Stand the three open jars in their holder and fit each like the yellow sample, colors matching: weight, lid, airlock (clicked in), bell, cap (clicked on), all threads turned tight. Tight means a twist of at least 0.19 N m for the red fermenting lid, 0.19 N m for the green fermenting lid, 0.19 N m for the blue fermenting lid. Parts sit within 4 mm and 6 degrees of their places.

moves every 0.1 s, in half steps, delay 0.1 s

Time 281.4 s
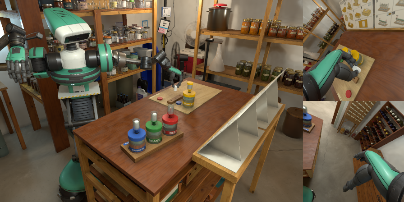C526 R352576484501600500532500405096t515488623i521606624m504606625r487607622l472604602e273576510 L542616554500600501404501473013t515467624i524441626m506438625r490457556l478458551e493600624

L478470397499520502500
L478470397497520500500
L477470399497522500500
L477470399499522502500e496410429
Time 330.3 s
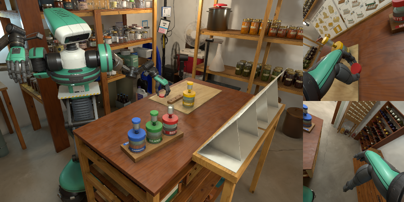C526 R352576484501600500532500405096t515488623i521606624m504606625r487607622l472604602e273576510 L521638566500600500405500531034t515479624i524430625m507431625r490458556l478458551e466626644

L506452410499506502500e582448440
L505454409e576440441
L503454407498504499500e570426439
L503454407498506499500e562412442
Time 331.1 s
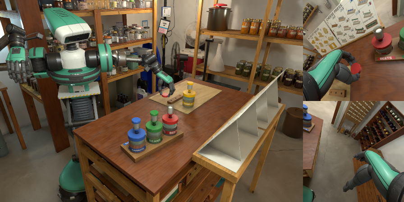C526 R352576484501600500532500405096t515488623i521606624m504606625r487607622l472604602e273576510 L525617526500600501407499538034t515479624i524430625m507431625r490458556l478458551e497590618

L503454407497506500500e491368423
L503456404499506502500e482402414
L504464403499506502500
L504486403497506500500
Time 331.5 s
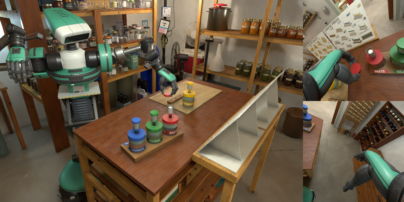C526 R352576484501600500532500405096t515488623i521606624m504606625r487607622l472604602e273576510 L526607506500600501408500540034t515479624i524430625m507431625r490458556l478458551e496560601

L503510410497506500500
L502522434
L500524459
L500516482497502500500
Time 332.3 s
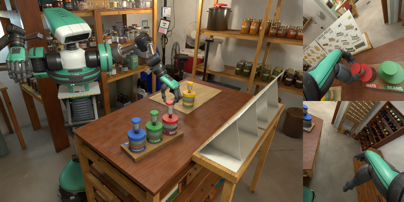C526 R352576484501600500532500405096t515488623i521606624m504606625r487607622l472604602e273576510 L528608485500600500410500543034t515479624i524430625m507431625r490458556l478458551e491553580

hold
L509508505
L515516510
L512522507
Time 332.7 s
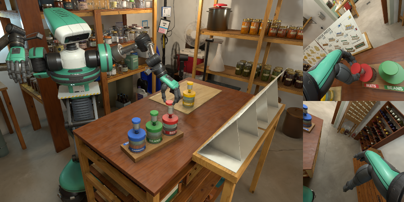C526 R352576484501600500532500405096t515488623i521606624m504606625r487607622l472604602e273576510 L528609486500600500410500544033t516479624i524431625m507431625r490457556l478458551e491554581

L505522504
L500518500
L500512500t502484497i498508498m499507498
Lt501495499i499503499m500502499
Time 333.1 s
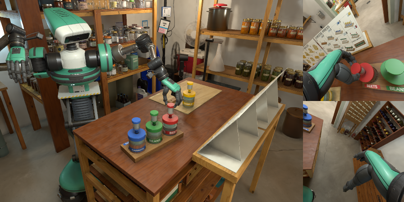C526 R352576484501600500532500405096t515488623i521606624m504606625r487607622l472604602e273576510 L530613487500600500410500543033t516479624i524431625m507431625r490457556l478458551e492555581

L500500500t500501500i500499500m500499500
L500500500t500501500i501499500
Lt500501500i500498500m500498500
Lt500502500i500498500m500497500
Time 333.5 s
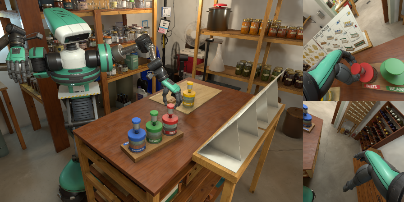C526 R352576484501600500532500405096t515488623i521606624m504606625r487607622l472604602e273576510 L530614487500600500410500544037t516482624i524429625m506430625r490457556l478458551e492556581

Lt500505500i500494500m500492500r500501501l500501501
Lt499505500i500494500r500500503l500500503
Lt499502500r500502506l500501504
Lt499499500r500501503l501503504
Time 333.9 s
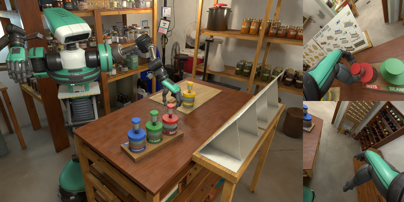C526 R352576484501600500532500405096t515488623i521606624m504606625r487607622l472604602e273576510 L530614487500600500410500544047t516486624i524424625m506423625r490457557l478459552e492556581

Lr500503504l501502505
Lr500502504
Li499500500
Ll500500502
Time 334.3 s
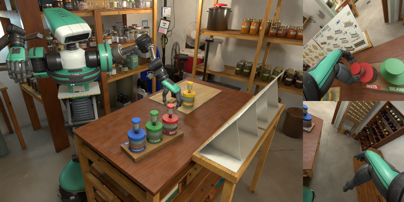C526 R352576484501600500532500405096t515488623i521606624m504606625r487607622l472604602e273576510 L530614487500600500410500544048t515485624i524422625m506422625r490460563l479461558e492556581

L500496500r500499501
L500484500r500499501
L500474500t500497500i500503500m500502500
L497476500t500491500i500508500m500508500
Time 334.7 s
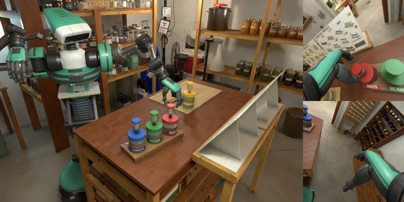C526 R352576484501600500532500405096t515488623i521606624m504606625r487607622l472604602e273576510 L530612487500600500410500544048t515485624i523422625m506422625r490460566l478461560e492555581

L496486499t500488500i500511500m500512500
L496492499t500488500i500511500m500512500
Lt500498500i500501500m500501500
L500500500t500492498i500504499m500503499r500500499l501500498
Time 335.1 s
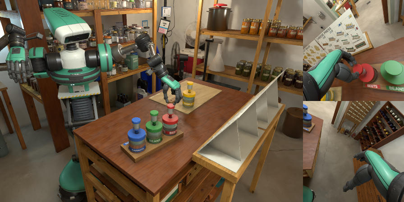C526 R352576484501600500532500405096t515488623i521606624m504606625r487607622l472604602e273576510 L529609486500600500410500543023t515472625i523434625m506434625r490460566l478461560e491554581

Lt500497500i500504500m500504500r499500500l501500500
Li500504500m500504500r500500501
Lt500499501i500503501m500504501r500500501l500500501
Lt500497500i500501500m500501500
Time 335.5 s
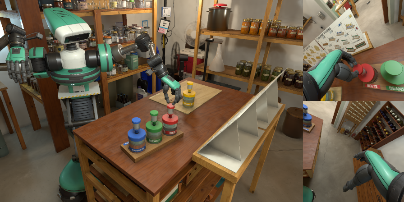C526 R352576484501600500532500405096t515488623i521606624m504606625r487607622l472604602e273576510 L529609486500600500410500544017t515469624i523437625m506437625r490460566l479461560e491554581

Lt501490497i500505499m500505498r500500498l500500498
Lt500497499i500502499m500502499r499500500l500500499
Lt500502500i500501500m500500501l501500500
Li500499501r500500501l500500501
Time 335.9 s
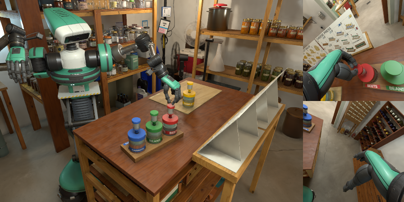C526 R352576484501600500532500405096t515488623i521606624m504606625r487607622l472604602e273576510 L529609486500600500410500544007t516463623i523440625m506441624r490460565l479461559e491554581

hold
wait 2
L500500500
L500504500
L500506500
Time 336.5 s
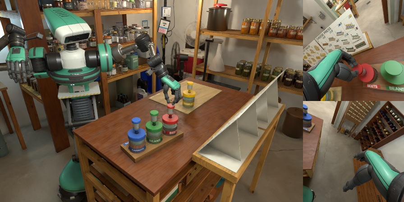C526 R352576484501600500532500405096t515488623i521606624m504606625r487607622l472604602e273576510 L529609486500600500410500544013t515467624i524439626m506439626r490460566l479461560e491554581

L500510500
L499510502
L499510502
L499514502
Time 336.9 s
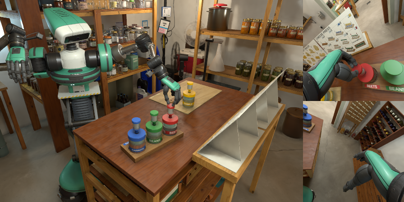C526 R352576484501600500532500405096t515488623i521606624m504606625r487607622l472604602e273576510 L529611486500600499410501544013t515467624i523439626m506439626r490460566l479461560e492555581

L500518500502500501500
L502522501
L502528501
L500532503t499499501
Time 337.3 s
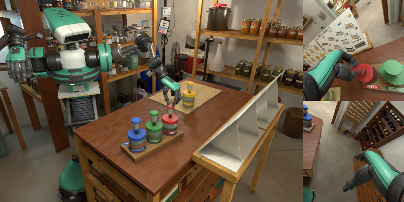C526 R351576485501600500532500405096t515488623i521606624m504606625r487607622l472604602e273576510 L529611486501600499410501543013t515468624i523440625m506439625r490460566l479461560e492555581

L500536503i501499500
L502542501
L504504498502500501500
Lt500501501
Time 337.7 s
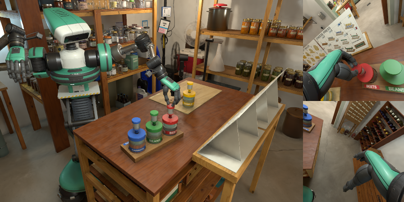C526 R351576485501600500532500405096t515488623i521606624m504606625r487607622l472604602e273576510 L529611486501600498410501544012t515466624i524439625m506438625r490460566l479461560e492555581

Lm500501500
Lt501500500
Lt501500499
Lt501500499i499501500
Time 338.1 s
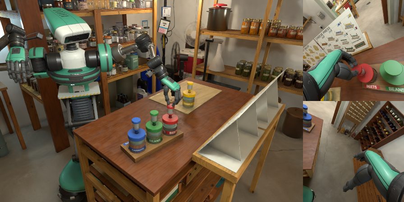C526 R351576484501600500532500405096t515488623i521606624m504606625r487607622l472604602e273576510 L529611486500600499410501544013t514467625i524439625m506439626r490460566l479461560e492555581

L502500501503500500500
L502494501
L500490500
hold
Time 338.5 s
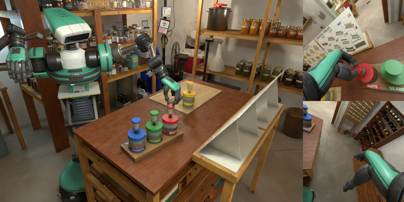C526 R352576484501600500532500405096t515488623i521606624m504606625r487607622l472604602e273576510 L530611486500600500410500544012t515467624i523440625m506439626r490460566l479461560e491555581

hold
hold
hold
L495480506t500505500i500495500m500495500
L487460516t500511500i500489500m500489500
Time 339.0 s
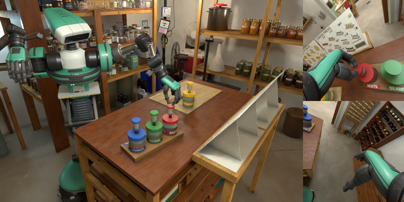C526 R352576484501600500532500405096t515488623i521606624m504606625r487607622l472604602e273576510 L529610486500600500410500544012t515467624i523440625m506439626r490460566l479461560e491554581

L469444534t500516500i500484500m500484500
L453436552t500518500i500482500m500483500
L444432563t500518500i500482500m500483500
L441440566t500518500i500483500m500483500
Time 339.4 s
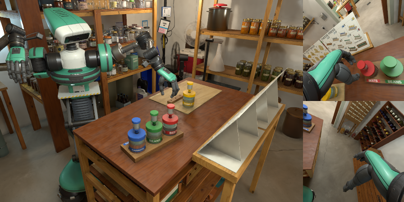C526 R352576484501600500532500405096t515488623i521606624m504606625r487607622l472604602e273576510 L523599493501600499410501544044t515482624i523424626m506424626r490460566l479461560e492552590

L439468569t500513500i500488500m500487500
L439496569
L453514555
L469522534
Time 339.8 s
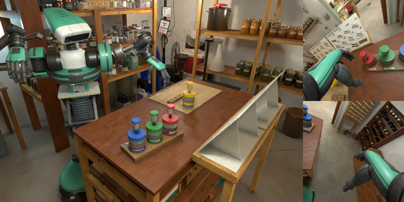C526 R352576484501600500532500405096t515488623i521606624m504606625r487607622l472604602e273576510 L510592508501600499410501544079t515500624i523406626m507406626r490460566l479461560e494555604

L486516517
L496506505
hold
L500500500
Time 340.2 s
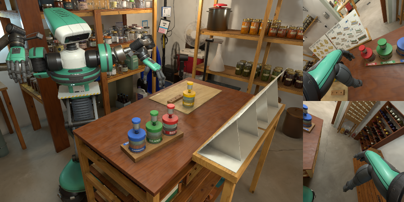C526 R352576484501600500532500405096t515488623i521606624m504606625r487607622l472604602e273576510 L506595512500600500410500544080t515501624i523406626m507406626r490460566l479461560e495559607

hold
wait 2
L502500501
hold
hold
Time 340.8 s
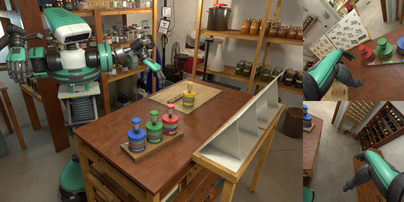C526 R352576484501600500532500405096t515488623i521606624m504606625r487607622l472604602e273576510 L506595512500600500410500544080t515501624i523406626m507405626r490460566l479461560e495559607

L499500502
hold
L500500500
hold
R500500500
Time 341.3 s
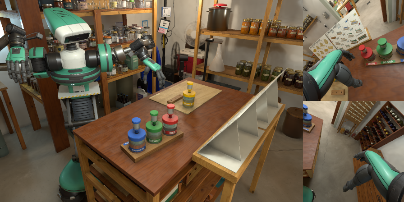C526 R352576484501600500532500405096t515488623i521606624m504606625r487607622l472604602e273576510 L506595512500600500410500544080t515501624i523406626m507405626r490460566l479461560e495559607

hold
hold
hold
hold
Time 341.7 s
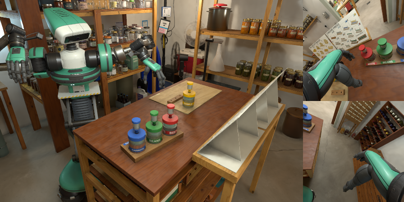C526 R352576484501600500532500405096t515488623i521606624m504606625r487607622l472604602e273576510 L506595512500600500410500544080t515501624i523406626m507405626r490460566l479461560e495559607

hold
hold
hold
hold
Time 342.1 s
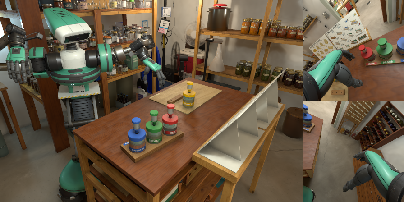C526 R352576484501600500532500405096t515488623i521606624m504606625r487607622l472604602e273576510 L506595512500600500410500544080t515501624i523406626m507405626r490460566l479461560e495559607

done
